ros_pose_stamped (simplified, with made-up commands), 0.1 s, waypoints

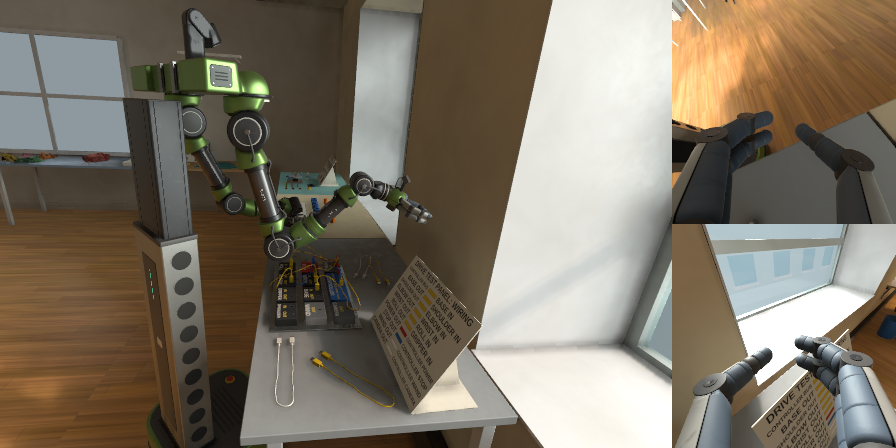R 472 -635 426, 15 -93 -35, -98 -20 9, 24, tips 0 -21 145, 12 20 146, -12 20 147. L 524 311 86, -50 54 -68, 86 42 -29, 24, tips 0 21 145, 12 -20 147, -12 -20 146. Base. Camera -495 -1147 738, 69 65 -32, 70 -72 5
right_pose: {position: {x: 0.4716, y: -0.6346, z: 0.4257}, orientation: {x: 0.650, y: -0.500, z: 0.418, w: 0.391}}
right_gripper: {position: 0.0244}
right_thumb: {thumb_x: 0.0000, thumb_y: -0.0214, thumb_z: 0.1453}
right_index: {index_x: 0.0115, index_y: 0.0200, index_z: 0.1463}
right_middle: {middle_x: -0.0115, middle_y: 0.0202, middle_z: 0.1468}
left_pose: {position: {x: 0.5238, y: 0.3107, z: 0.0862}, orientation: {x: -0.532, y: -0.746, z: -0.082, w: 0.391}}
left_gripper: {position: 0.0241}
left_thumb: {thumb_x: 0.0000, thumb_y: 0.0212, thumb_z: 0.1454}
left_index: {index_x: 0.0115, index_y: -0.0203, index_z: 0.1468}
left_middle: {middle_x: -0.0115, middle_y: -0.0198, middle_z: 0.1463}
base: {forward: 0.0000, left: 0.0000, turn_left: 0.000}

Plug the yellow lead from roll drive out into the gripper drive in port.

right_pose: {position: {x: 0.4715, y: -0.6340, z: 0.4267}, orientation: {x: 0.651, y: -0.499, z: 0.416, w: 0.392}}
left_pose: {position: {x: 0.5241, y: 0.3112, z: 0.0859}, orientation: {x: -0.531, y: -0.748, z: -0.084, w: 0.388}}
base: {forward: -0.0228, left: 0.0201, turn_left: -0.118}
